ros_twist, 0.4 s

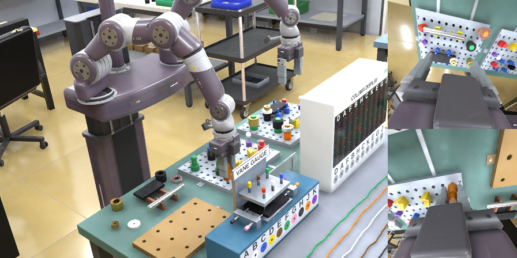R 461 -33 64, 0 1 -100, 0 -100 -1, 25. L 404 423 215, 0 0 -100, 0 -100 0, 94. Base. Camera 1320 -1019 892, -63 63 -46, 74 67 -10

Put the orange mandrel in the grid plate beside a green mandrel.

right_twist: {linear: {x: -0.001, y: 0.002, z: -0.008}, angular: {x: 0.01, y: 0.00, z: 0.00}}
right_gripper: {position: 0.000}
left_twist: {linear: {x: 0.000, y: 0.000, z: 0.000}, angular: {x: 0.00, y: 0.00, z: 0.00}}
left_gripper: {position: 0.094}
cmd_vel: {linear: {x: 0.000, y: 0.000}, angular: {z: 0.000}}
